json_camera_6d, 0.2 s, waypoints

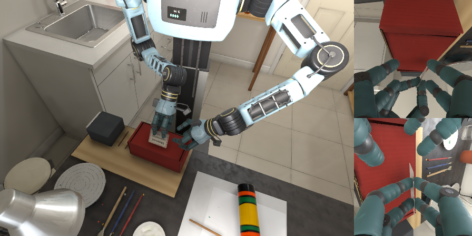R -65 57 760, -25 93 28, -28 20 -94, 0, tips 18 -5 130, 19 5 131, -19 6 131, -19 -4 130. L 15 71 757, -70 27 66, -31 72 -62, 40, tips 19 28 131, 19 -28 131, -19 -28 131, -19 28 131. Base. Camera 785, 4 -64 -76
{"right": {"position": [-0.065, 0.057, 0.760], "rotation": [0.926, 0.313, -0.212, -0.284, 0.205, -0.937], "gripper": 0.000, "thumb": [0.018, -0.005, 0.130], "index": [0.019, 0.005, 0.131], "middle": [-0.019, 0.006, 0.131], "ring": [-0.019, -0.004, 0.130]}, "left": {"position": [0.015, 0.071, 0.757], "rotation": [0.644, 0.639, 0.420, -0.306, 0.719, -0.624], "gripper": 0.040, "thumb": [0.019, 0.028, 0.131], "index": [0.019, -0.028, 0.131], "middle": [-0.019, -0.028, 0.131], "ring": [-0.019, 0.028, 0.131]}, "base": [0.000, 0.000, 0.000]}

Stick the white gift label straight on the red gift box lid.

{"right": {"position": [-0.064, 0.065, 0.775], "rotation": [0.926, 0.312, -0.214, -0.293, 0.234, -0.927], "gripper": 0.000, "thumb": [0.018, 0.007, 0.124], "index": [0.019, -0.018, 0.117], "middle": [-0.019, -0.018, 0.118], "ring": [-0.019, 0.017, 0.117]}, "left": {"position": [0.010, 0.087, 0.764], "rotation": [0.627, 0.673, 0.391, -0.371, 0.700, -0.611], "gripper": 0.040, "thumb": [0.019, 0.028, 0.131], "index": [0.019, -0.028, 0.131], "middle": [-0.019, -0.028, 0.131], "ring": [-0.019, 0.028, 0.131]}, "base": [0.000, 0.000, 0.000]}
